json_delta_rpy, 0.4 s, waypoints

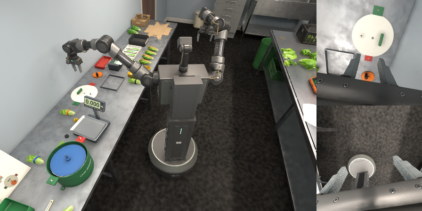R 565 -284 362, 0 0 -100, 0 -100 0, 110. L 255 832 262, 0 0 -100, 37 93 0, 42. Base. Camera -1000 257 1146, 68 -5 -73, -6 -100 2

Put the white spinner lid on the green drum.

{"right": {"position": {"x": -0.6, "y": -0.6, "z": 0.3}}, "left": {"position": {"x": -0.1, "y": 0.1, "z": 0.6}, "rotation": {"roll": 0.0, "pitch": 0.0, "yaw": 0.1}}, "base": {"forward": 46.6, "left": 0.2, "turn_left": 1.5}}
